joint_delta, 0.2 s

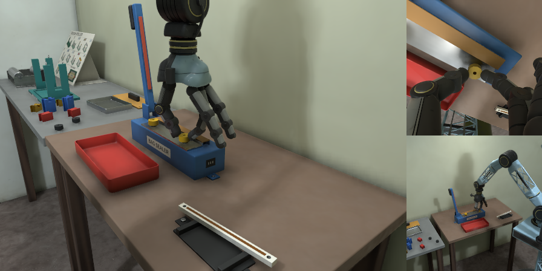R joints -15 37 -14 104 13 40 73, 713 54 99, 0 0 -100, 19 -98 0, 20, tips 0 -21 175, 30 106 171, 0 22 178, -30 105 172. Torso joints 531. Camera 171 -388 355, 76 54 -36, 58 -81 1

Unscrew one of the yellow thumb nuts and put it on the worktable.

R551494567501440491288485t500508497i500496502m500487495r500499500
